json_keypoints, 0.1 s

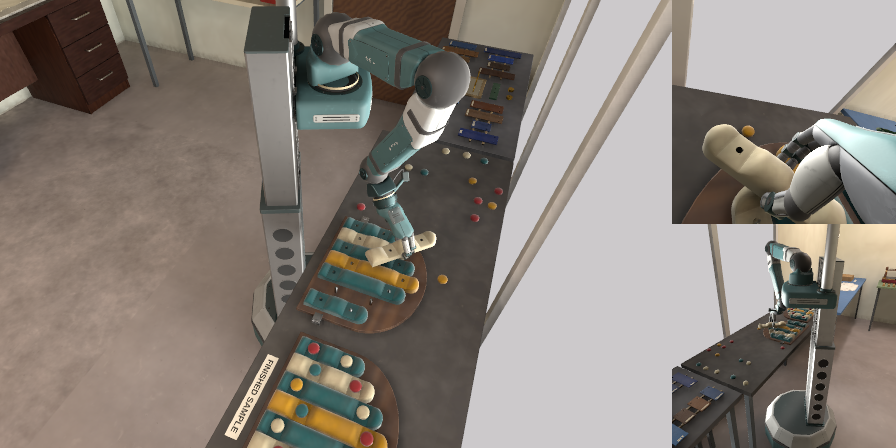R 242 -253 82, 17 3 -98, 33 -95 3, 40, tips 14 19 124, 21 74 125, 4 75 125. Base. Camera -8 -989 997, 6 67 -74, 100 -6 2
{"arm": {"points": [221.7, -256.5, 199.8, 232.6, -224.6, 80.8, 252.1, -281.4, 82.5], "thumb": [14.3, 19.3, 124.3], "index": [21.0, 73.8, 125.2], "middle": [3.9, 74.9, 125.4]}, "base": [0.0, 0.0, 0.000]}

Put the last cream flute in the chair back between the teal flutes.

{"arm": {"points": [174.0, -290.1, 200.0, 191.2, -268.2, 81.0, 197.9, -313.3, 82.5], "thumb": [15.2, 37.2, 120.4], "index": [20.7, 62.5, 123.1], "middle": [4.1, 68.0, 123.8]}}
